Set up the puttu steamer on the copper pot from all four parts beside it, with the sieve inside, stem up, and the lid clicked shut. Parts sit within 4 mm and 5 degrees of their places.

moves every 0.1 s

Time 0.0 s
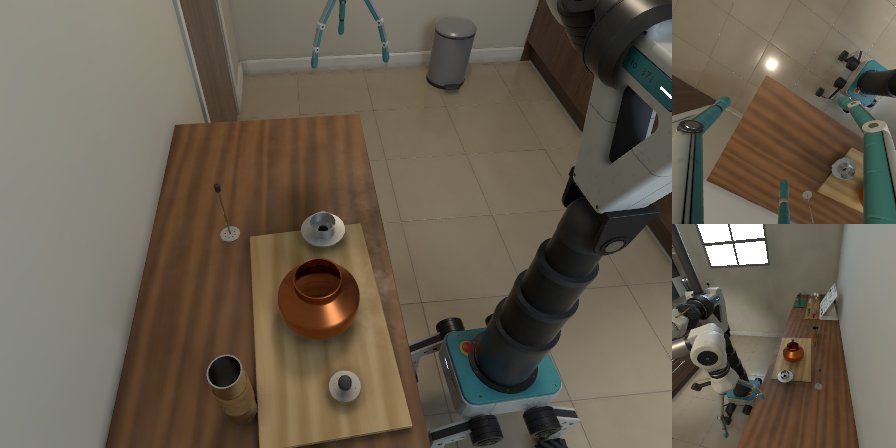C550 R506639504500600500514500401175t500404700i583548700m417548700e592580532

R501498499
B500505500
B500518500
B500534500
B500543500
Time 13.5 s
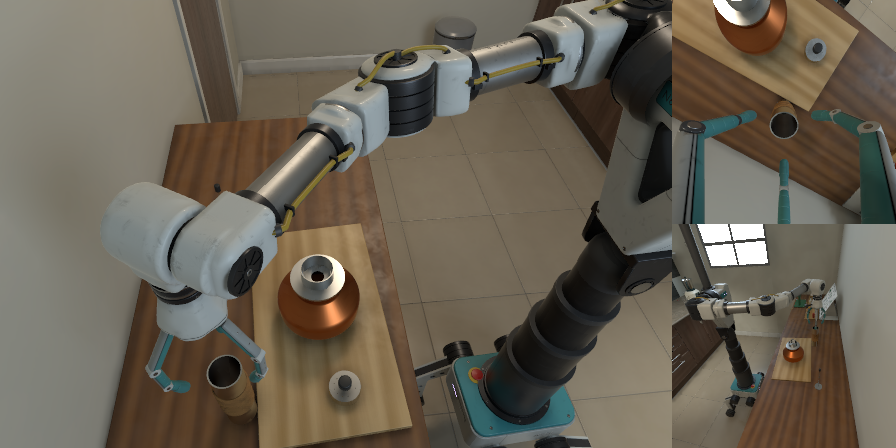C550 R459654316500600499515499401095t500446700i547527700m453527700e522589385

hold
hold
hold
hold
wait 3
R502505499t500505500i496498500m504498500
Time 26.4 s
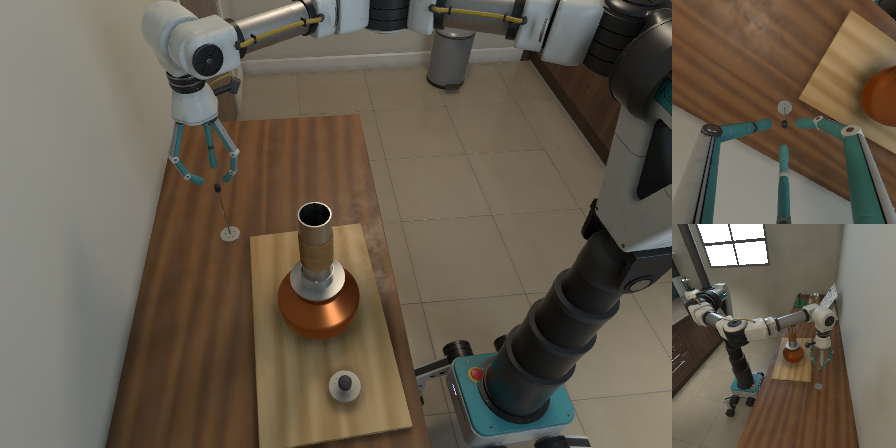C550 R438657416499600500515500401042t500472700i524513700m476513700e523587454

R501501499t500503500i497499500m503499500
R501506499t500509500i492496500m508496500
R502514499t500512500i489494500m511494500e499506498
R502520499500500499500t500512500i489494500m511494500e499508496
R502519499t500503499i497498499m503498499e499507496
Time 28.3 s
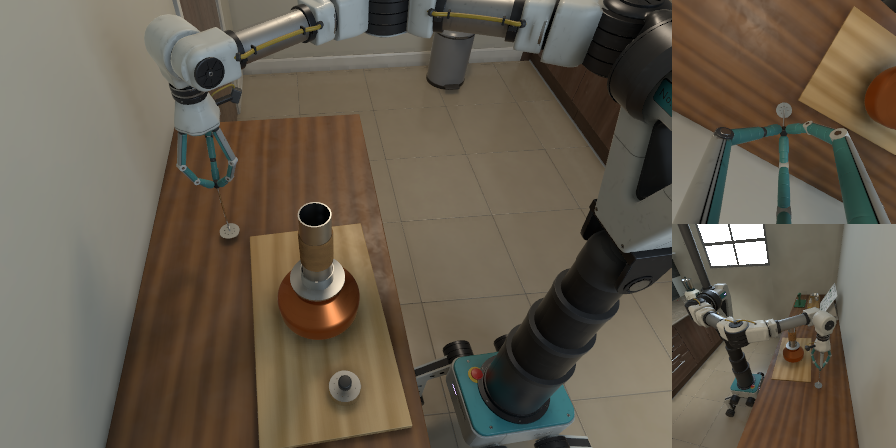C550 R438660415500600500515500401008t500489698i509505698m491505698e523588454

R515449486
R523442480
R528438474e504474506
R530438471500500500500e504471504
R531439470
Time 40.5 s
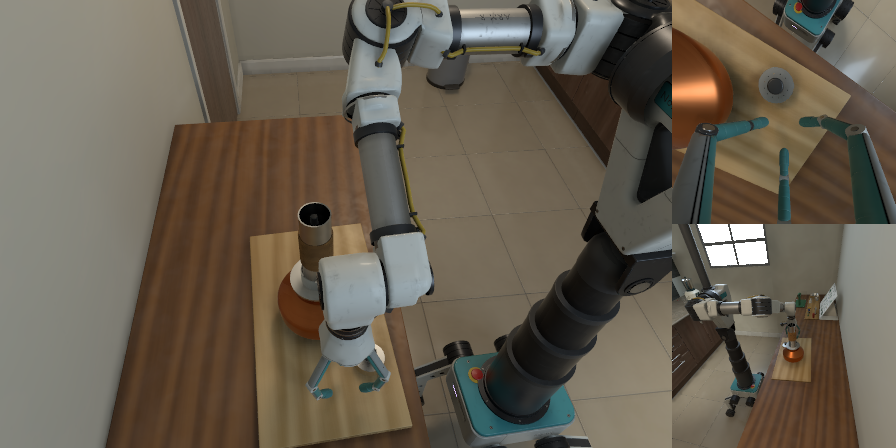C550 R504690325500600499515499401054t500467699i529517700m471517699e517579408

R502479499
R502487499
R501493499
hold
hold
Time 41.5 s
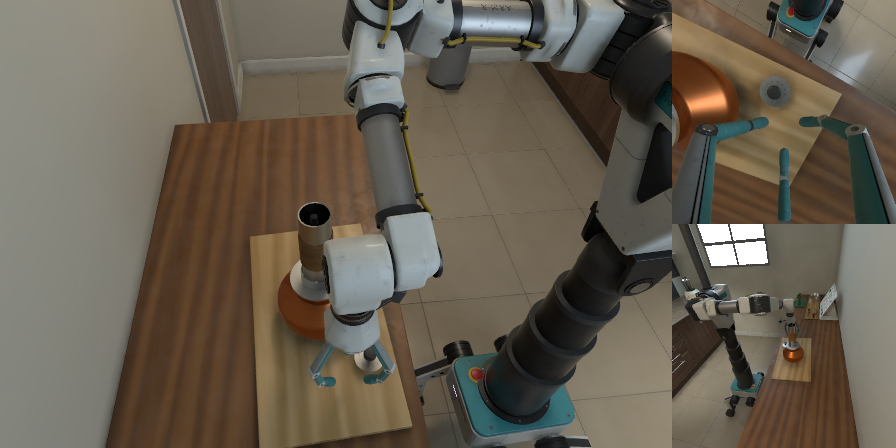C550 R506684327500600499503499400054t500467699i529517700m471517699e517575411

R520492522500520500500
R522490523500520500500e501488522
R522494522501520500500e501490520
R520499520501520500500e501494517
R515505514501518500500e500501512
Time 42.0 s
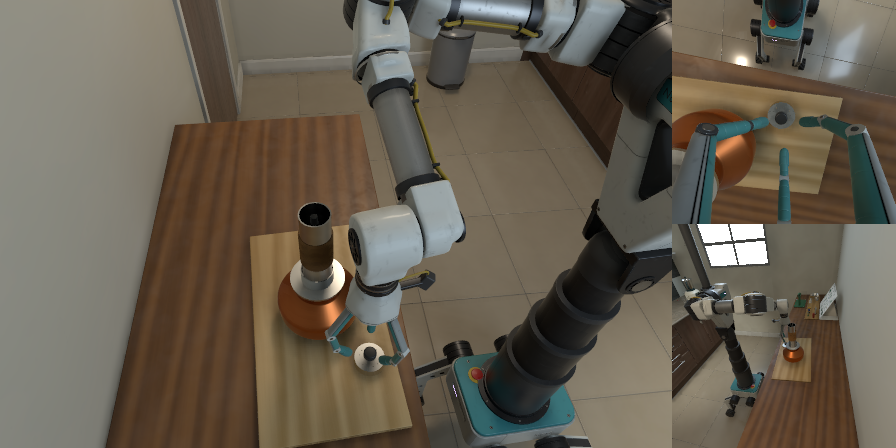C550 R514682336499600500477500403054t500467699i529517700m471517699e517571419

R508507508500515500500e500503507
R503506502500510500500
hold
hold
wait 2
R502502499t500505500i496497500m504497500
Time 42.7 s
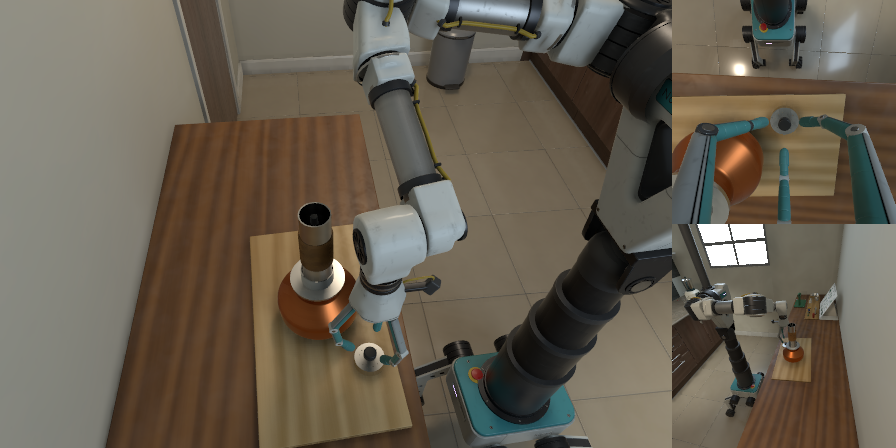C550 R515685338499600500463500407054t500467699i529517700m471517699e517572421

R502507499
R502516499500500499500t500505500i495498500m504497500
R501523500t500505500i495498500m504498500
R501522499t500505500i496498500m504498500
R501516499t500505500i496497500m504498500
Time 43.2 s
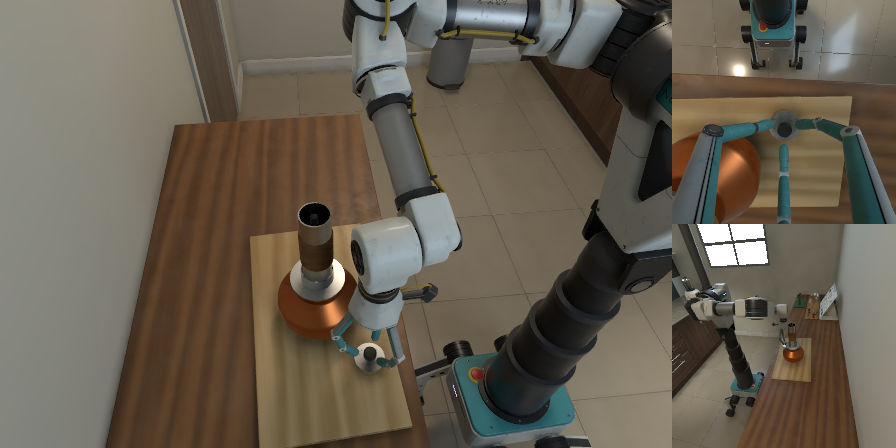C550 R515691338500600500463500407037t500476699i521513700m478513699e516577420

R501508499t500505500i496497500m504498500
Rt500505500i496497500m504498500
Rt500505500i496498500m504498500
Rt500505500i496498500m504498500
Rt500505500i496498500m504498500
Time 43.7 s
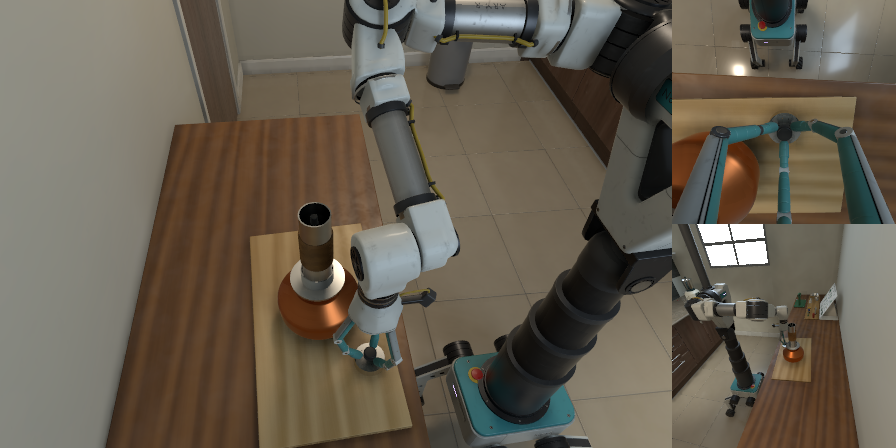C550 R515694338500600500463500407022t500484700i515509700m484510699e516578419

Rt500501500i495497500m504498500
Ri500500499m500499500
Rt500508497i490494496m509495497
Rt500517494i481489492m518489492
Rt500522491i474484488m526485488
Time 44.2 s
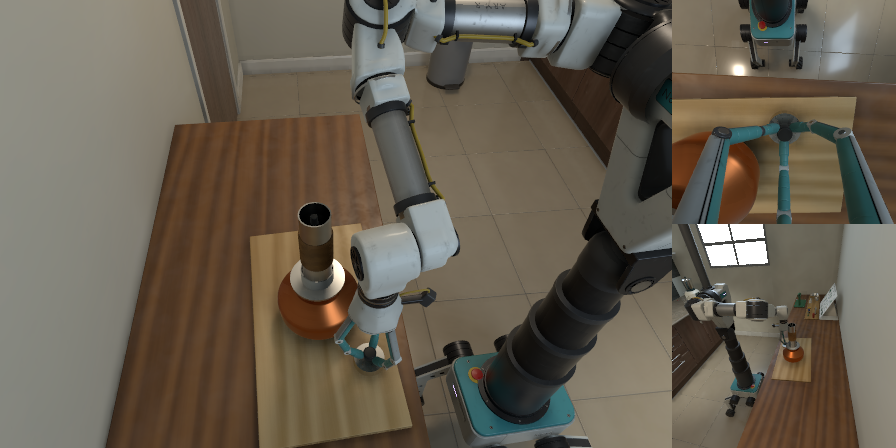C550 R515694338500600500463500407017t500486699i514508699m486508699e516578420

Rt500517494i478486491m521488491
Rt500513496i482488493m517490494
Rm517490493
hold
hold
R501494499
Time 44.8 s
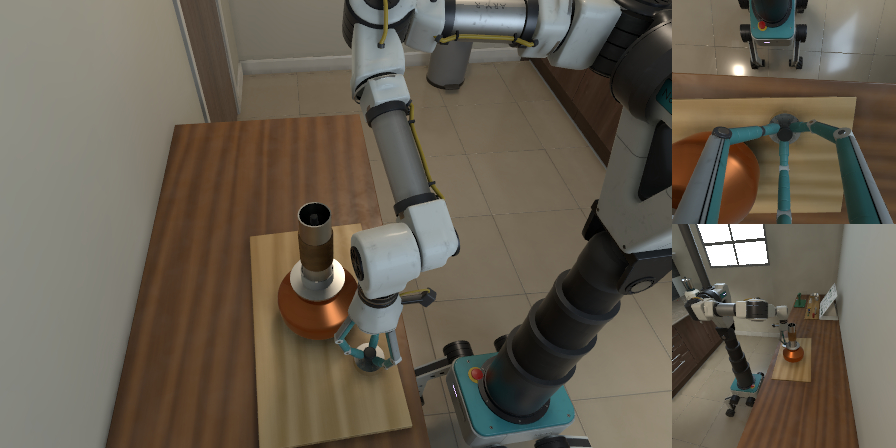C550 R515693338500600500463500407017t500486699i514508699m486508699e516578420

R501487499
R501474500e502482505
R502462500e503476507
R501448500e505468511
R501438499e507463512
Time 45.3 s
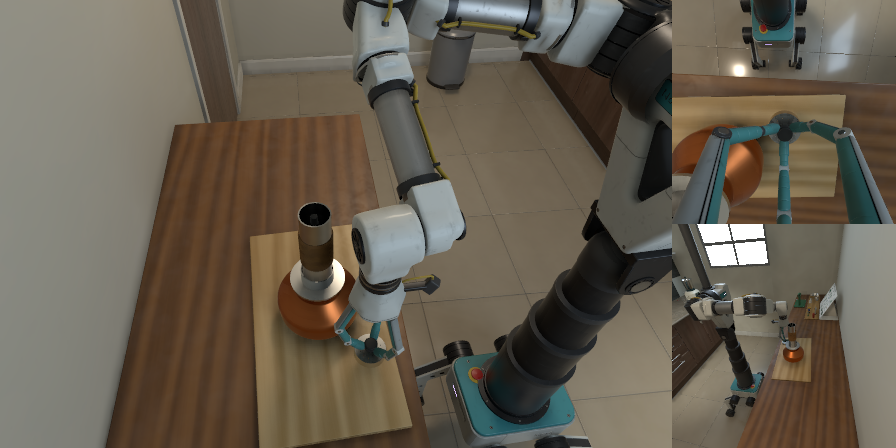C550 R515685338500600500463500407017t500486699i514508699m486508699e517571422

R500432500500500500500e509461514
R500429501e511460514
R499429502500500500500
R498429503
R497430504t500514495i480488491m519490492
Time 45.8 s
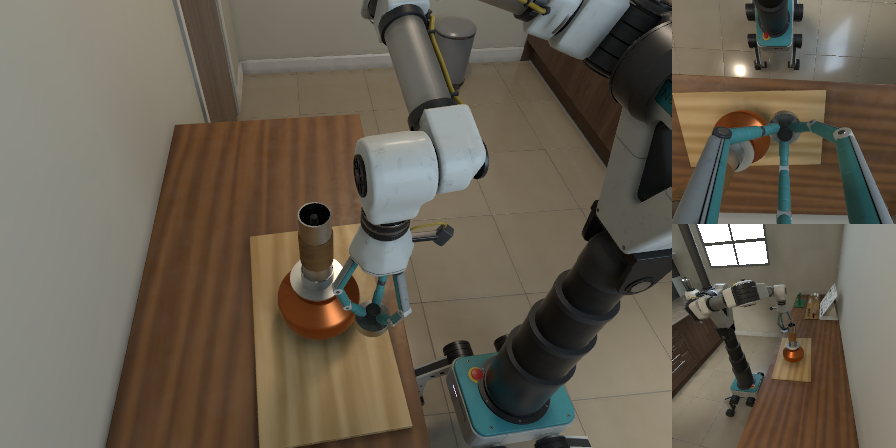C550 R514653339500600499463499407017t500486699i514508699m486508699e521555428

R496430506t500513496i482488492m518491493e514468514
R494430508e515469514
R492431511e516471515
R488434515500500500500e515477517
R482439521e514482520
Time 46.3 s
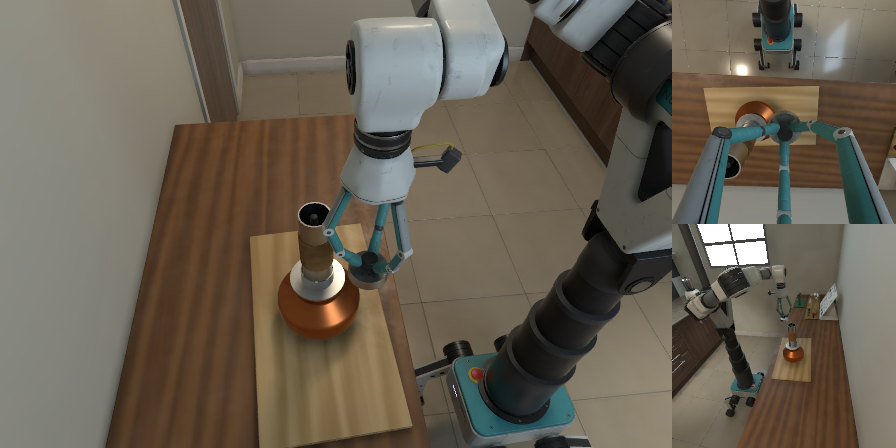C550 R512627342500600499463499407017t500486699i514508699m487508699e528542434

R474454531e511491526
R466472541e508501531
R461493547e504512534
R461508547e502517532
R470515536
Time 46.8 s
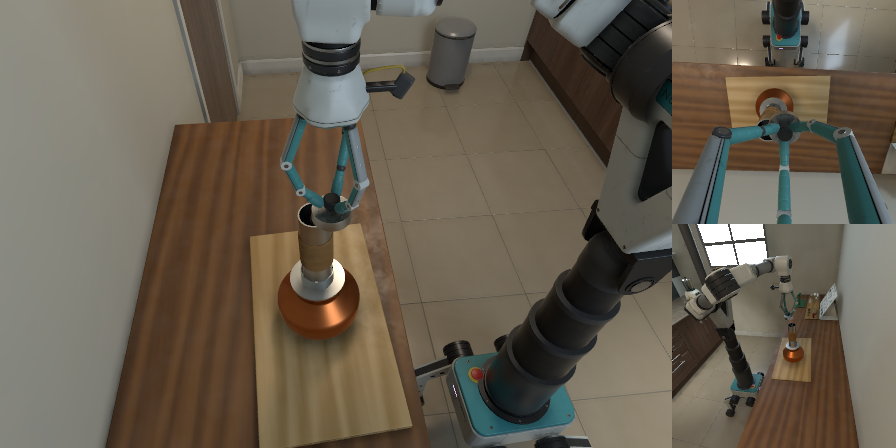C550 R497614360500600498463498407017t500486699i514508699m487508699e531542446

R482516522
R492511509
hold
hold
R502499499500500501500
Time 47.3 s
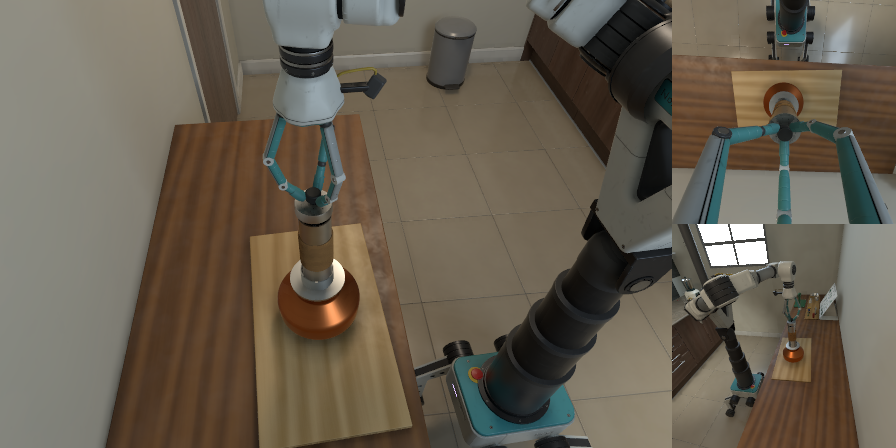C550 R492619366500600498463499407017t500486699i514508699m487508699e530546450

R502499499
hold
hold
R501500498i481489492
R501501498
R501502498501500499500
